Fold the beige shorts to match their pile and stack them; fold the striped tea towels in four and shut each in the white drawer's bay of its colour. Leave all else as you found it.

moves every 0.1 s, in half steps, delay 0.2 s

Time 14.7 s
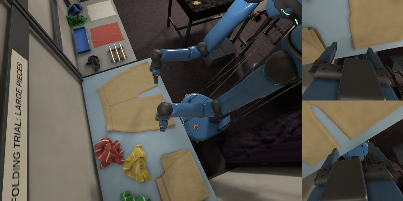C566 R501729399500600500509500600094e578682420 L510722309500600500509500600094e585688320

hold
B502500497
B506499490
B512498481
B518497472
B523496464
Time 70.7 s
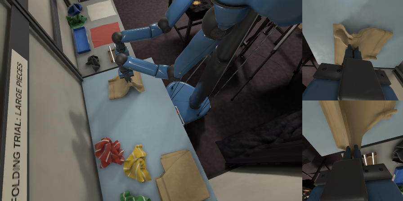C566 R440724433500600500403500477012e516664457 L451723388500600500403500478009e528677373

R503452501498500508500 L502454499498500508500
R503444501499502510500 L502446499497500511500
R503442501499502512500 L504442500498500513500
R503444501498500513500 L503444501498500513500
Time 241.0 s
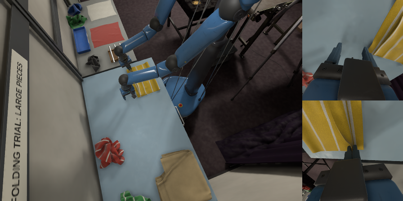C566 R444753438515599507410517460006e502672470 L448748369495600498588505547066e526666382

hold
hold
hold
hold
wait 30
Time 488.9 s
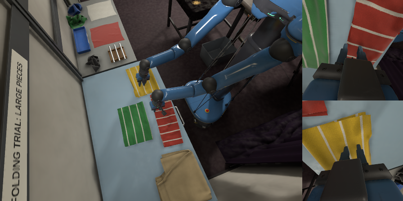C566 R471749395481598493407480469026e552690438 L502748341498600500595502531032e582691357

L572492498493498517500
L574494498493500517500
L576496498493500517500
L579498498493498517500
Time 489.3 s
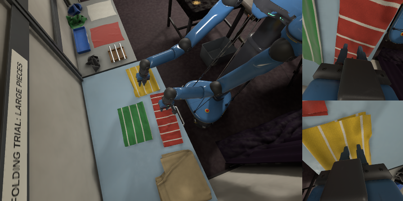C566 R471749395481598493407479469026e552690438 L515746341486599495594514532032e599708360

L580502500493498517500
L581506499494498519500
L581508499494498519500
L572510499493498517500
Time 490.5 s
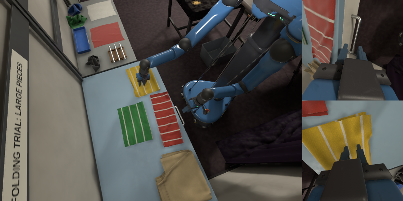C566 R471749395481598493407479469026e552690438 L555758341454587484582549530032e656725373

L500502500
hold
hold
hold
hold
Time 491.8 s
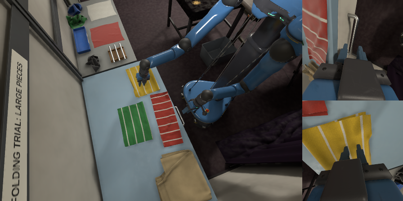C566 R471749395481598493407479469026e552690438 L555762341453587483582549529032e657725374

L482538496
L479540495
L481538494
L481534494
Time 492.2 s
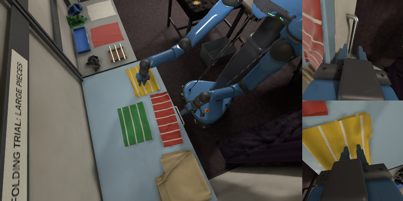C566 R471749395481598493407479469026e552690438 L552769340453587484581550530032e655725373

L484530495
L487522498
L492512498
L497504499
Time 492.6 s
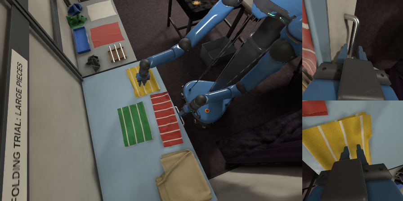C566 R471749395481598493407479469026e552690438 L547778339453587483581550530032e651725372

hold
hold
L500500500500498500468
hold
hold
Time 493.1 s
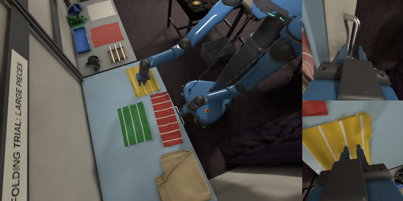C566 R471749395481598493407479469026e552690438 L546779338453587483581550530032e650725372

hold
hold
hold
hold
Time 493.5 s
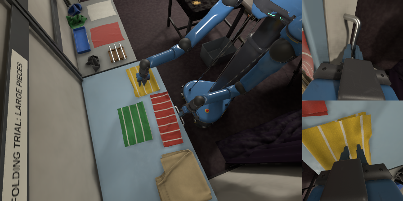C566 R471749395481598493407479469026e552690438 L546779338453587483581550530012e650725372

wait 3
L503500501
L505500502
L512500505
L520500507
L525500509
L531500511
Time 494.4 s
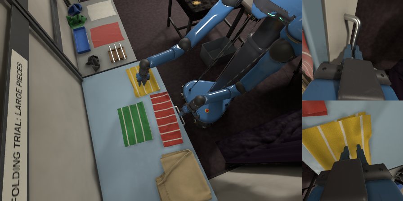C566 R471749395481598493407480469026e552690438 L547779339453587483581550530012e651725372

L536500512
L540500515
L543500516
L544500515500500500500
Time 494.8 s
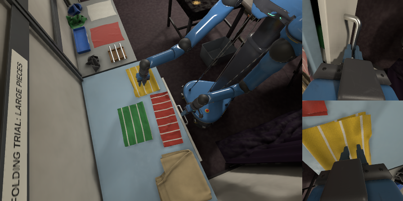C566 R471749395481598493407479469026e552690438 L554779341453586483581550530012e658725374

L545500516
L545500516
L545500516
L545500516
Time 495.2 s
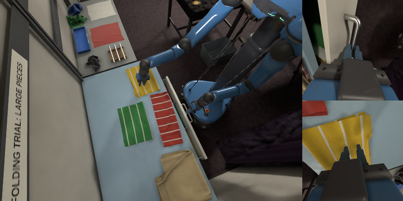C566 R471749395481598493407479469026e552690438 L565779345453586483581550530012e670723377

L547500515
L547500515
L545500516
L545500516
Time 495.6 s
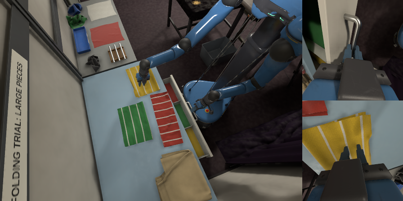C566 R471749395481598493407479469026e552690438 L574779348452586483581551530012e677721379

L545500516
L545500516
L544500515
L544502515
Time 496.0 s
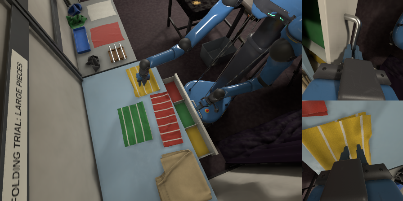C566 R471749395481598493407479469026e552690438 L584779352452586483581551530012e687717381

L540502515
L536502512
L531502511
L527502508
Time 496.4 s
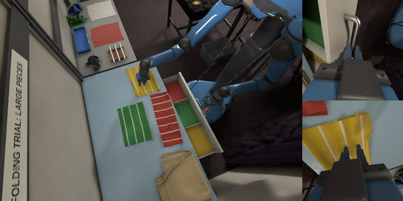C566 R471749395481598493407479469026e552690438 L592779355452586483581551530012e696713382

L520502507500500500500
L514502504
L508502502
hold
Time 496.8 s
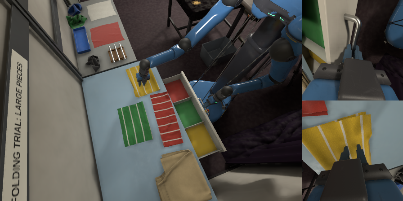C566 R471749395481598493407479469026e552690438 L597779357452586482581551530012e702709382

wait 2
L503502501
L508502502
L511502503
L514502504
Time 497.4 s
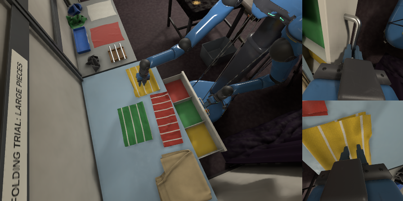C566 R471749395481598493407479469026e552690438 L598779357452586482581551530012e703709381

L514502504
L514502504
L511502503
L511502503
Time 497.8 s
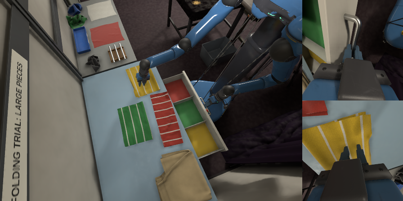C566 R471749395481598493407479469026e552690438 L600779358452586482580551530012e705707381

L514502504
L514502504
L514502504
L511502503
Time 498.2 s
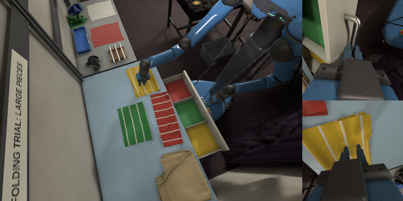C566 R471749395481598493407479469026e552690438 L603779359452586482580551530012e707706380

L511502503
L514502504
L514502504
L514500504
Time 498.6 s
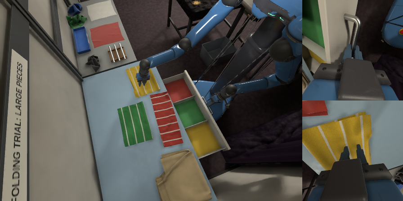C566 R471749395481598493407479469026e552690438 L605779360452586482580551530012e709704379

L514500504
L513500502
L511500503
L513500502
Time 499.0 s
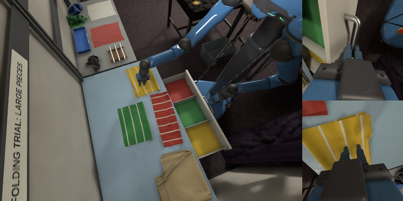C566 R471749395481598493407479469026e552690438 L607779361452586482580551530012e711703377

L514500504
L514500504
L514500504
L514500504
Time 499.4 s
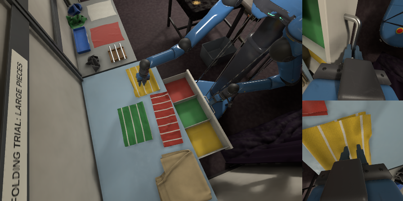C566 R471749395481598493407479469026e552690438 L610779361452586482581551530012e713701374

L513500502
L511500503
L511500503
hold
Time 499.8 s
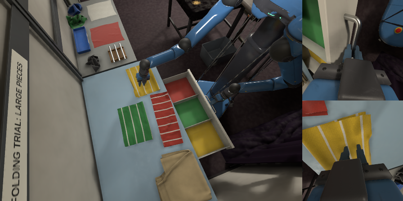C566 R471749395481598493407479469026e552690438 L612779362452586482580551530012e715699370

hold
L500500500500500500500
hold
hold
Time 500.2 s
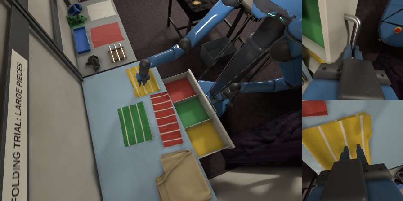C566 R471749395481598493407479469026e552690438 L613779363452586482581551530012e715699367

hold
L500500500500500500518
hold
hold
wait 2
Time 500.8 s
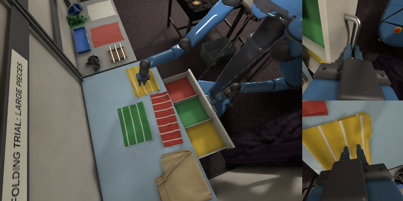C566 R471749395481598493407479469026e552690438 L613779363452586482581551530013e715699367

hold
hold
L503498501501500497500
L504498500502500495500
L504492500503500494500
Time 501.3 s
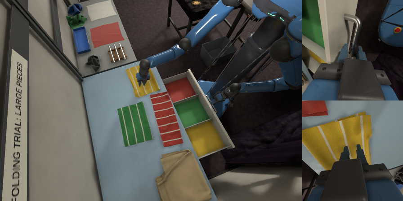C566 R471749395481598493407479469026e552690438 L613779363452586482581551530030e715699367

L504484503504500491500
L506474503504500486500
L508466502505500484500
R504498498502494499500 L506456503507498487500
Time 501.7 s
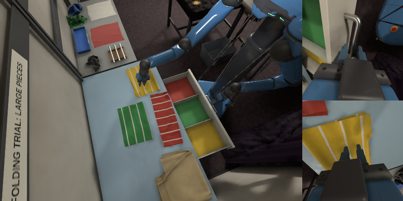C566 R471749395481598493407479469026e552690438 L614777363457589484583546531030e715699373

R508494498504486498500 L500446504505494493500
R510492497505480497500 L497444504506490494500
R512492496505476497500 L495446503506488494500
R512492496507474496500 L475456504507486496500
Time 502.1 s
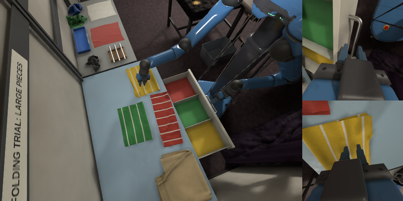C566 R472748395482598493409481464026e552690438 L615767364465593487586537535030e714700377

R512494498507474496503 L451468506507484501500
R512494496504476495500 L430478509506480503500
R512496496504478495506 L414482510507478505500
R512496496504480495500 L413484511506478506500
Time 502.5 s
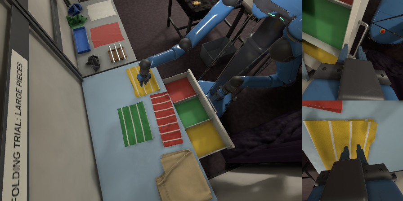C566 R474747394485599495417485446026e552690437 L609757364468594489583533545030e708706375

R510496497504480495504 L420484512505480504500
R508494498504482495500 L425484513506480503500
R508494498503484496504 L428486514506480503500
R508496498503484496500 L429486516505482502500
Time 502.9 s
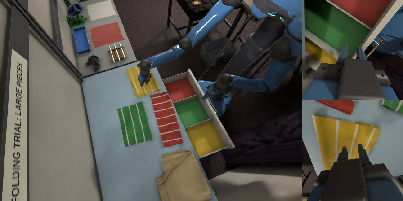C566 R477746393490599496428490431036e552688436 L589753367466593488571534561030e683719370

R508498498503484496503 L427486517507482501506
R506498499504486498500 L425488518506482499500
R506498499502486499504 L427488517506484499511
R506496499501486497500 L427488517508484498500
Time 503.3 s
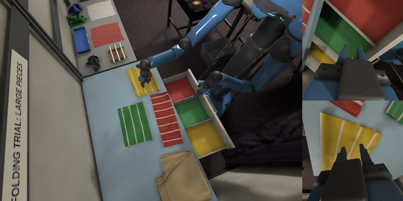C566 R478745393493600497436493424043e551688436 L574751370467594487562532572030e669723371

R508496498501486497503 L427490517510484497511
R507498496501486497500 L426490519510484497500
R508500498503486496504 L428490518510484497505
R508498498503486496500 L427492517510486497500
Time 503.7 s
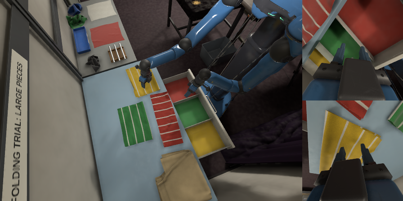C566 R480744393494600498444495417050e552688435 L558749373470595489553526581046e648725372

R508498498501484497503 L427492517512486496505
R507498496502484499500 L428492518512486496500
R508498498502484499503 L428492518512486496504
R510498497501484497500 L430492517512486498500
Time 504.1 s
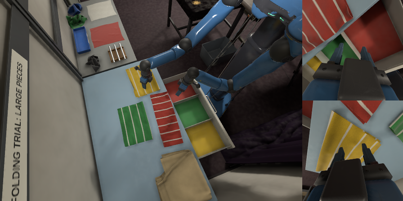C566 R482744392497600499454497411057e552687435 L541747377475596493544518588056e629722374

R509500495501486497500 L433492518512486498500
R507500496501486497500 L439494517512488496500
R507500496501488497500 L444494514510490497500
R505498497501490497500 L452496512508490498500
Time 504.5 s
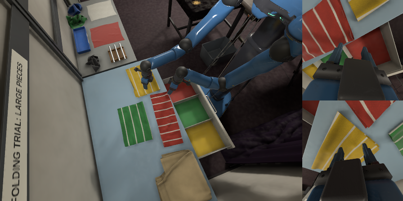C566 R483744391499600499466499406060e552687434 L524745381478598500533507594060e610715375

R505498497502490499500 L461496512508492498500
R504498498500494500500 L473498508
R503500501500496500500 L484498504503496501500
L492498502
